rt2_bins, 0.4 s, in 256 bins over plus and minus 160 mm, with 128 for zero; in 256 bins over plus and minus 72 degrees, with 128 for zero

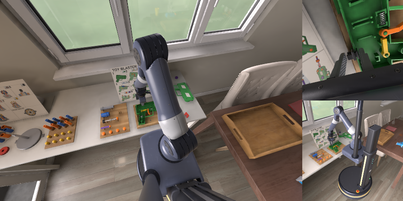R 449 110 792, 0 0 -100, -100 -1 0, 32. Base. Head -13 58. Camera 8 138 1519, 52 -12 -85, -23 -97 0

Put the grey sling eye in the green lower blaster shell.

0 117 107 157 128 128 108 167 128 128 128 128 128
